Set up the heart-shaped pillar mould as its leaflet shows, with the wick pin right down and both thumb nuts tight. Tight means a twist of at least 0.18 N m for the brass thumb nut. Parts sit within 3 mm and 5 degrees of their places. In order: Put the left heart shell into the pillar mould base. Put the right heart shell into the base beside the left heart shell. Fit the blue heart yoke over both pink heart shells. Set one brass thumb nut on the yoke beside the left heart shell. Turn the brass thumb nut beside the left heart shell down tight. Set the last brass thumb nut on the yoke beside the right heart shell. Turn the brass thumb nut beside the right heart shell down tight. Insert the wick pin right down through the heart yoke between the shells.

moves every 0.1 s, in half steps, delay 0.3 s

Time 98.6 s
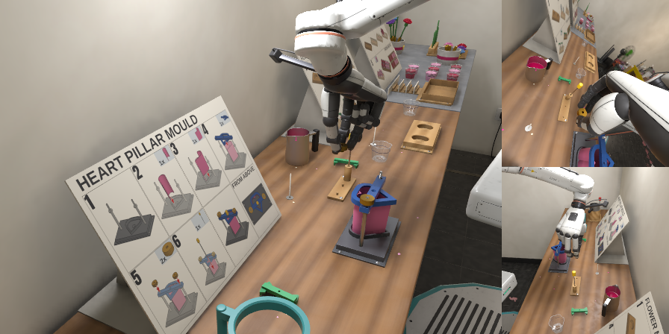C527 R548601473501600501561498580017t522546676i534584678m509583678r486561579l469559572e626503464

R534496471500442502500
R540496473501442502500
R543496473502442500500
R544496472502442500500
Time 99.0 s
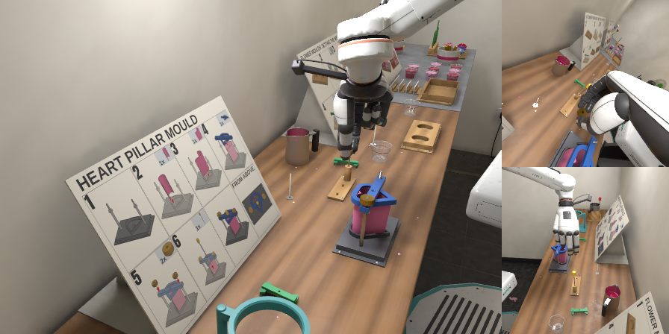C527 R552601467500600502520498598017t522546676i534584678m509583678r486561579l469559572e640496463

R542498471500442500500
R539498468500444500500
R533498467502446500500
R524498471502454500500
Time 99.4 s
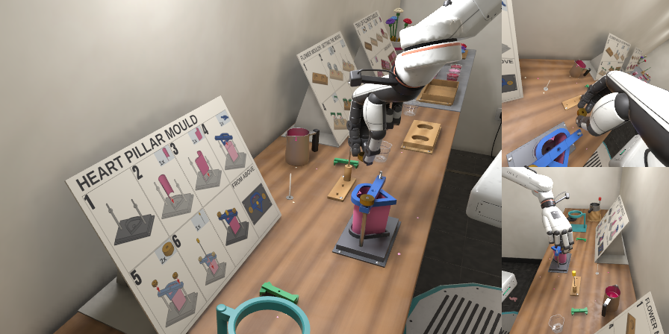C527 R561601460498600503475496597017t522546676i534584678m509583678r486561579l469559572e657491468

R513498479500468500500
R505498487498484500500
R503498495498492500500
R502498499
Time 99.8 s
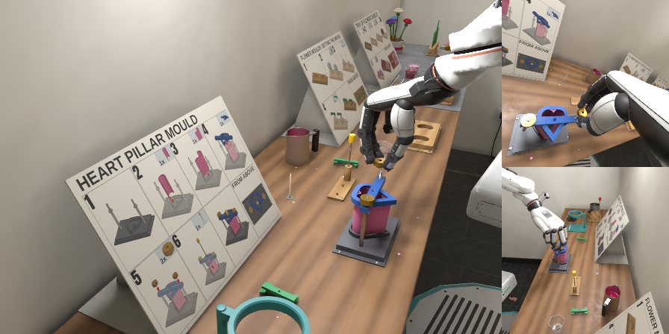C527 R566601454497600504444494582017t522546676i534584678m508583678r486561579l469559572e668490473

hold
hold
hold
hold
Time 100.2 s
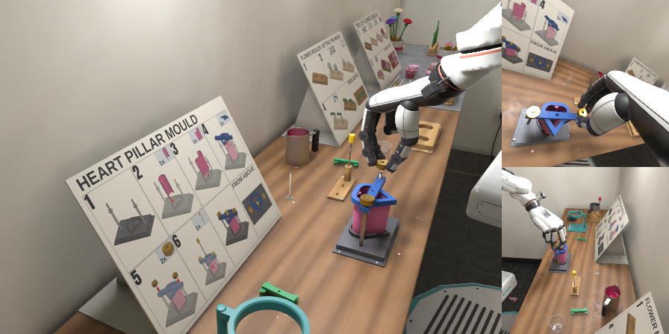C527 R566601452497600504441495580017t522546676i534584678m509583678r486561579l469559572e669489473

hold
hold
R501500504
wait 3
R501506502
R501514504498500501500
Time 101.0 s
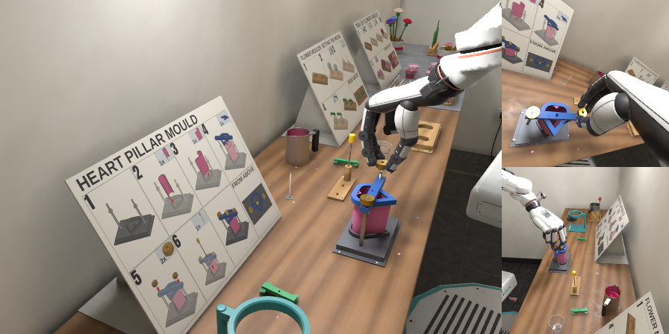C527 R566601453497600504441495580017t522546676i534584678m509583678r486561579l469559572e669489473

R501518504
R500516502
R501512502m500496499
R501508502
R501504502
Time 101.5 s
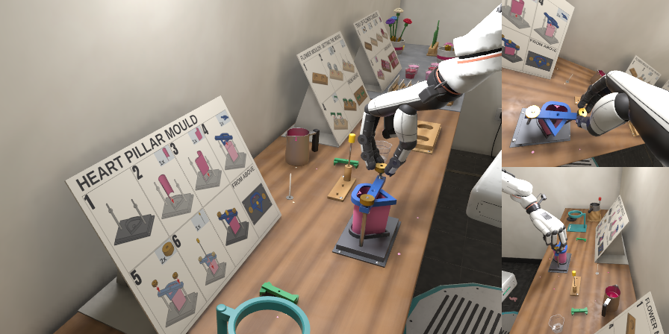C527 R566604453496600503441496581017t522546676i534584678m508583678r486561579l469559572e668490473

hold
hold
Rt500506499i499497499m500498499
Rt499500500i500499500m500499500
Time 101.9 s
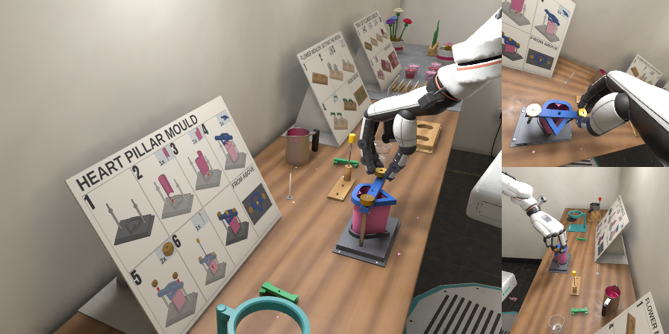C527 R566606453496600503441496581020t522543677i534584678m509584678r486561579l469559572e668490472

Rt500499500i500501500m500501500
Rt500499500i500502500m500502500
Rt500499500i500503500m500503500
Rt500498500i500503500m500503500
Rt500495500i500507500m500507500r500500504l501498503
Rr500498505l501496505
Rt500499500r500497510l501497507
Rt500502500i500501500l500499504
R508500500499500498500r499500505l501500502
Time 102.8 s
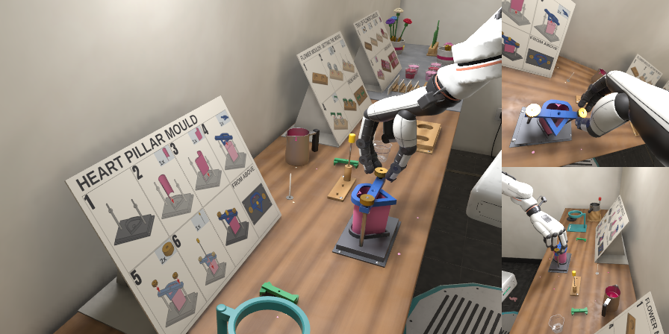C527 R566606453496600503441496581029t521539677i534590678m509590678r486560582l469558574e667490472

R523502499495500495500r500500503l501500502
R530504503495500495500r500500503l501500502
R529500507l500500503
R508500516i499496499r500499502
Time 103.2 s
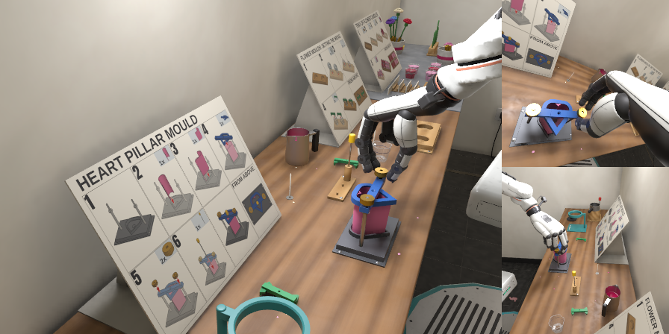C527 R567607453498600502441497581031t522540677i534592678m509592678r486558590l470556580e669489473

R470500532i499494499l500500503
R456500528i499496499
R471498507i500499500
R486498488t502505499i500501500
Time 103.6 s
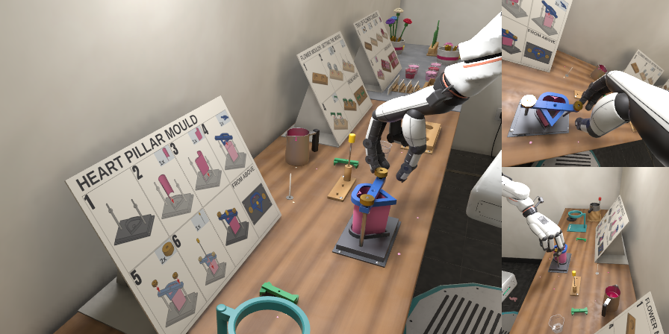C527 R570607455499600500441499581031t521540677i534593678m509592678r486557594l469555583e670489474

R485498486t505508499
R480498489t507509499
R476498496t508511499
R487498485t509514498
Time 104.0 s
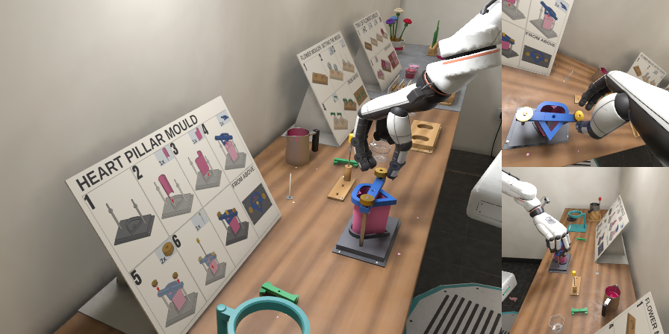C527 R564607456500600500441500580036t516534677i533592678m509592678r486557594l469556585e666490472

R506500456t506517497
R519498455t503513497
R520498486t498500500
R520500513t496494501
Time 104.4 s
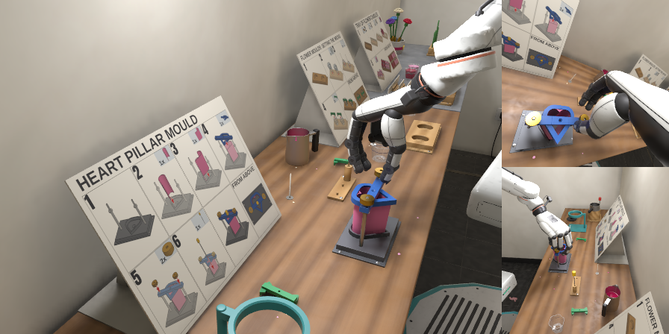C527 R561607452500600500441500581030t524542677i533592678m509592678r486557594l469556585e663490470

R524500518m500494498
R527500517t498496501m500494498
R526500519m500493497
R524500518m500494498
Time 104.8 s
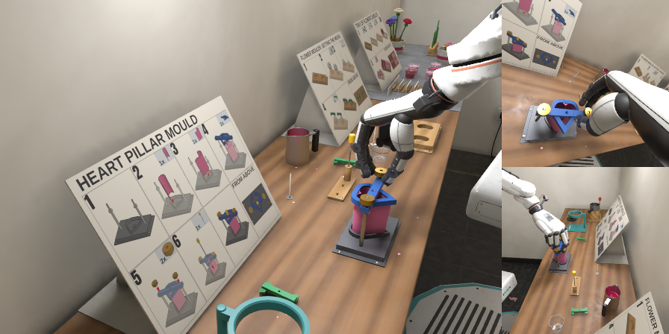C527 R565607450499600500441499580030t522544676i533592678m509596679r486557594l469556585e666490471

R527498515i499496499m500498499
R507500520i499494499m500502501
R472500532i499492499
R458500529
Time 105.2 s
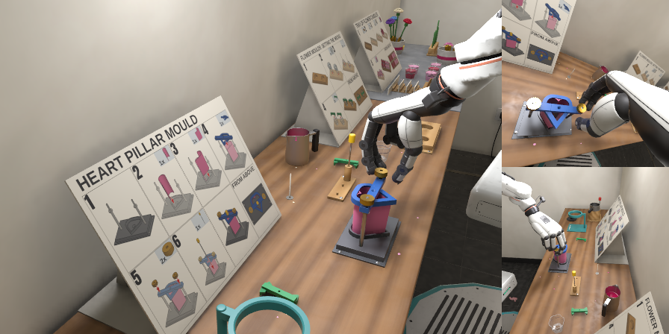C527 R570607453499600500441499580031t521541677i534597679m509589677r486557594l469556585e671489474

R474498506i500501500
R486498490
R485498486t505507499
R480498489t508508499
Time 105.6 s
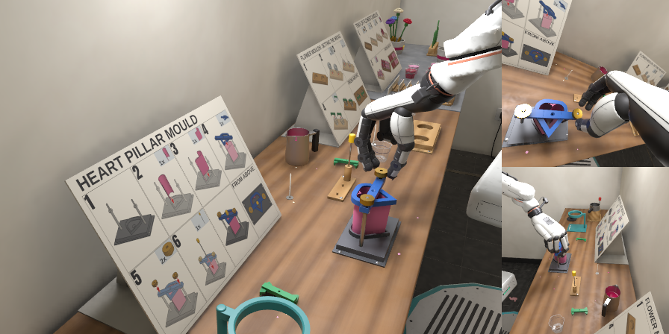C527 R565607458500600500441500580035t518535677i533590678m509592678r486557594l469556585e668490473

R477498494t509511498
R487498485t509514498
R508500457t505516497
R521498456t502512498
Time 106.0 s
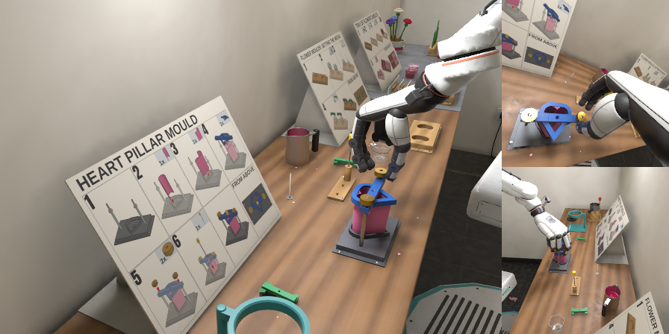C527 R562607455500600500441500580039t518532678i533592678m509592678r486557594l469556585e664490471

R520498486t498499500
R520500513t496495501
R524500518t496494501
R527500517t498496501m499494498
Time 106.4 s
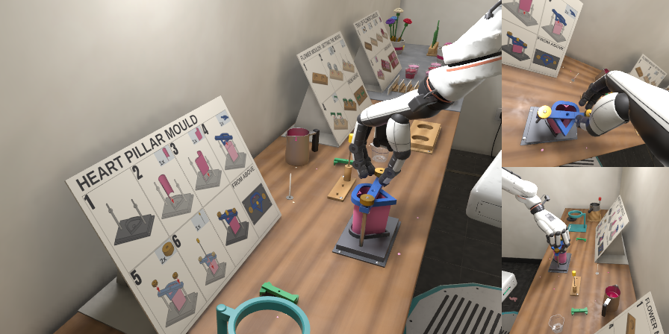C527 R563607448499600501441499580026t525547675i533592678m510597679r486557594l469556585e664490470

R526500519m499493498
R526500519
R527500515i499496499m500498500
R507500520i499494499m500502501
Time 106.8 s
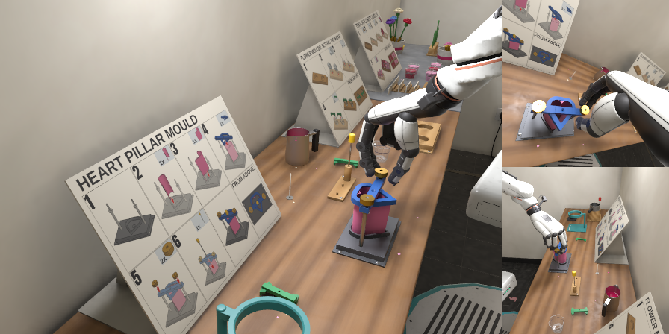C527 R567607451499600500440499580032t521541677i534594678m509594678r486557594l469556585e669489473

R472500532i499492499
R456500528
R473498508i500501500
R486496490
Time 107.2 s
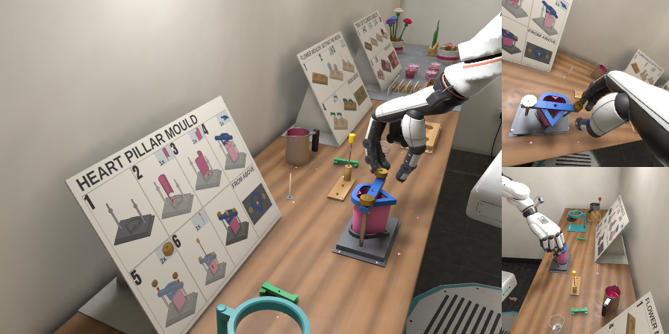C527 R570607455499600500441499580030t521541677i534592678m509591678r486557594l469556585e670489474

R485498486t505508499
R480500489t507509499
R479498495t509512498
R488498483t509514498
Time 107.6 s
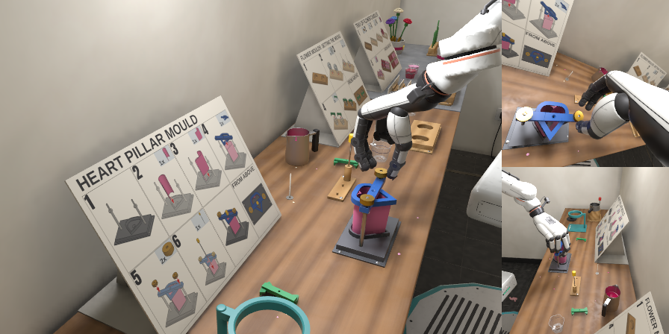C527 R564607457500600500441500580037t516534677i533592678m509592678r486557594l469556585e666490472

R508498457t506517497
R521498456t502512498
R520498486t498499500
R520500513t496494501
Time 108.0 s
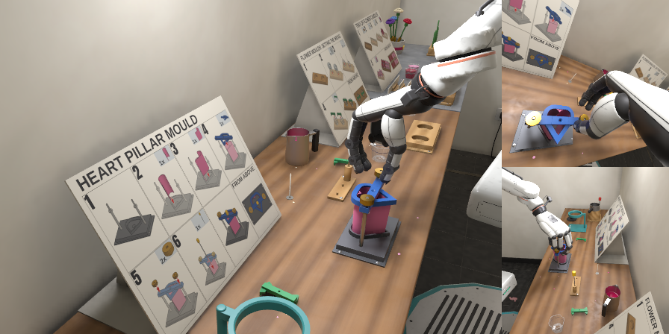C527 R561607452500600500441500581029t524542676i534592678m509592678r486557594l469556585e663490470

R524502518m500495498
R527500517t498496501m500494498
R526500519m500493497
R526500519
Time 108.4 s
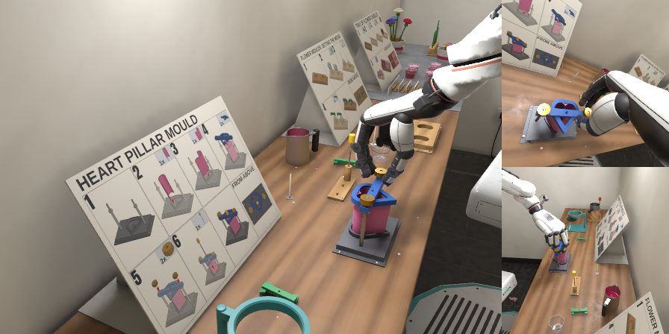C527 R565607450499600500441499580030t523543676i534592678m509596679r486557594l469556585e666490471

R527500515i499496499m500498499
R507500520i499494499m500502501
R472500532i499492499
R458498529i499495499m500502501
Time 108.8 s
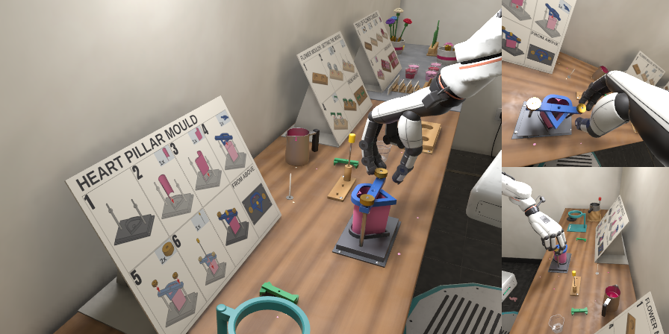C527 R570607453499600500441499580032t522540677i535597679m509590676r486557594l469556585e671489474

R474498506i500501500
R486498490t502505499
R485498486t505508499
R480500489t507509499
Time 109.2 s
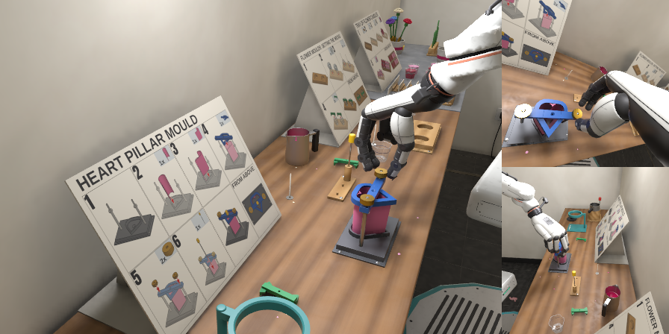C527 R565607458500600500441500580035t518535678i533590678m509592678r486557594l469556585e668490473

R477498494t508511498
R487498485t508514498
R508498457t505516497
R521498456t502512498
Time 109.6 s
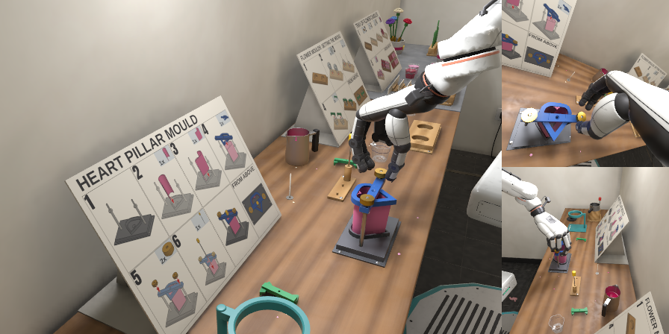C527 R562607455500600500441500580039t518532678i533592678m509592678r486557594l469556585e664490471

R520498486t499500500
R520500513t497495501
R524502518t497494501m499495499
R523500514t498496501m499494499
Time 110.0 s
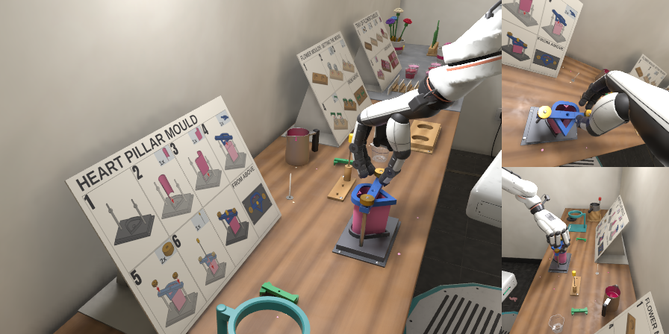C527 R563607448499600501441499581025t525548675i533592678m509596679r486557594l469556585e664490470

Rm499493498
R506500501
Rm500494498
Ri500498500m500494498
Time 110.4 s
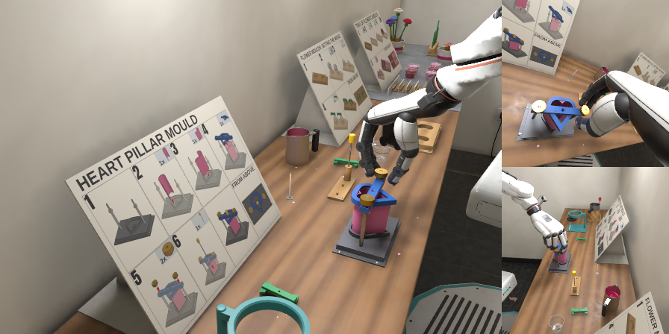C527 R567607451499600500441499580031t522542677i534593678m509595679r486557594l469556585e667490472

R509498506m500493498
R517498514
R523500516i499497499m500494498
R528500513m501499499
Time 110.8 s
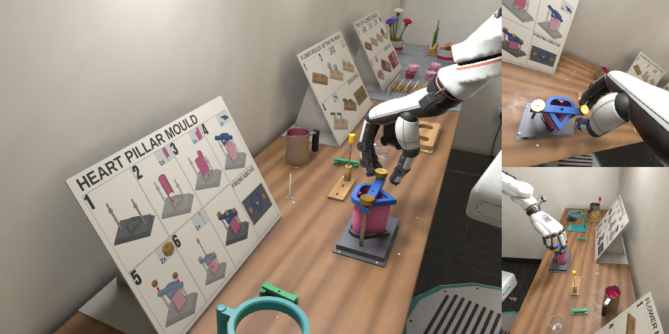C527 R567607451499600500441499580032t522541677i534593679m509594679r486557594l469556585e668490472

R508500518i498493498m501503501
R472500532m500504501
R458500529i499494498m500504501
R473498508i500501500
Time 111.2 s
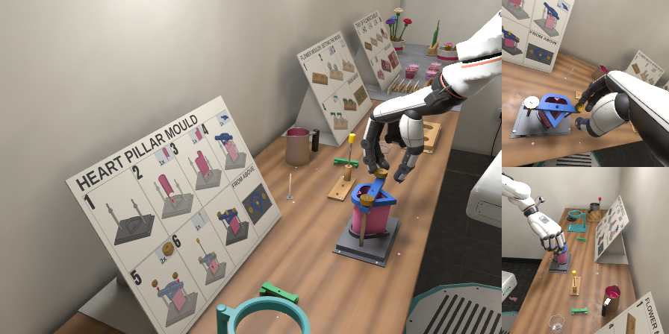C527 R571607454499600500441499581030t522541677i534597679m509588676r486557594l469556585e671489474

R486498490
R485498486t505508499i501503501
R482498489t507509499
R478498497t508511498
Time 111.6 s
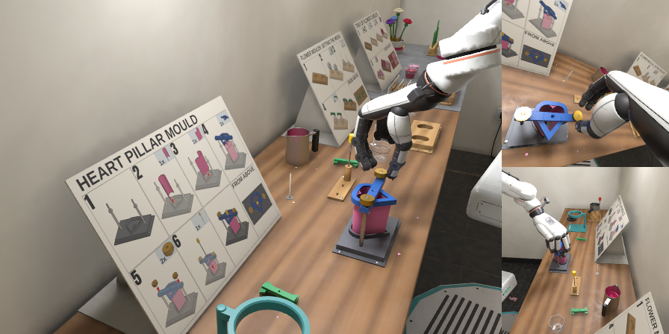C527 R565607457500600500441500580035t516535677i533590677m509592678r486557594l469556585e667490472

R487498485t508514497
R506500456t506517497
R521498456t502513497
R522498487t498500500
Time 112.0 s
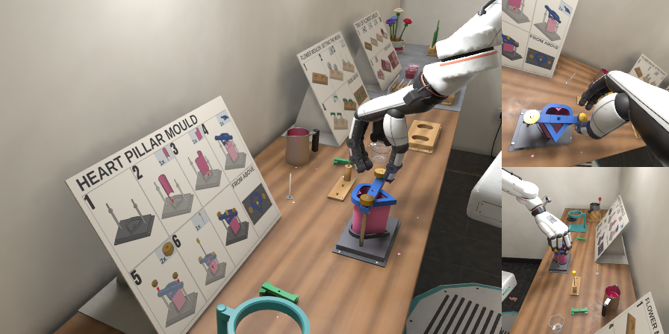C527 R561607455500600500441500580038t522533678i534592678m509592678r486557594l469556585e664490471

R520500513t496494501
R524500518t497493502m499495499
R527500517m499494498
R526500519m499493498
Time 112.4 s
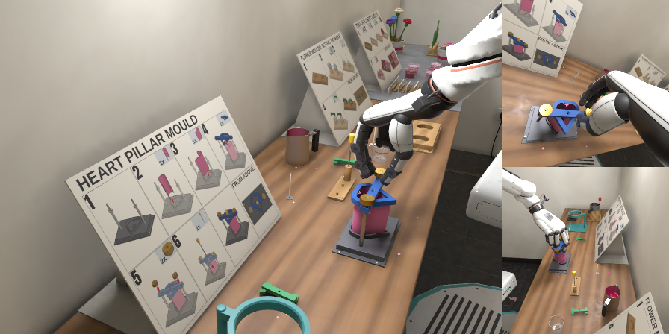C527 R564607449499600501441499580026t524547675i534592678m510597679r486557594l469556585e665490471

R524500518m500494498
R527500515m500498500
R509500521i498494499m500502501
R472500532i498492499
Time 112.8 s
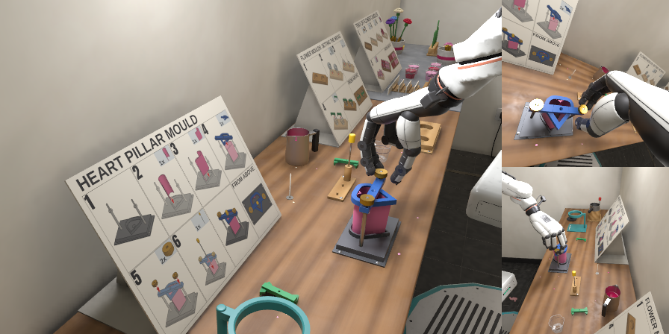C527 R569607452499600500440499580031t522541677i535596679m509591677r486557594l469556585e670489474

R456500528
R474498506i501500500
R486498490i500502500
R485498486t505508499i500502500
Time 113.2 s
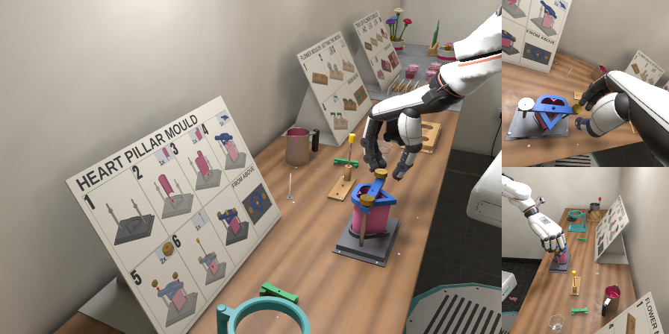C527 R567607457500600500441500581031t521539677i533590678m509592678r486557594l469556585e669489473

R480498489t507509499i500501500
R478498497t508511498
R487498485t508514498
R508500457t504516497
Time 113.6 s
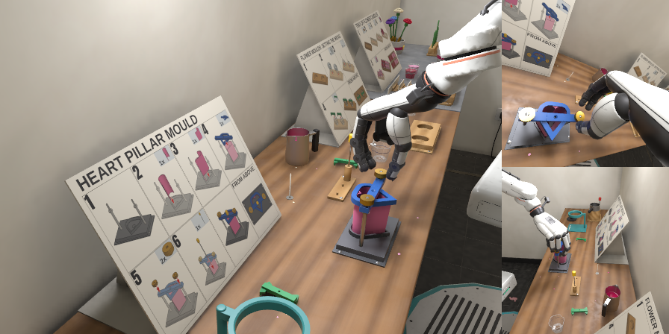C527 R564607456500600500441500580037t516533678i533592678m509592678r486557594l469556585e665490471

R521498456t501512497
R520498486t498499500
R520500513t497494501
R524500518t497493502m500495498
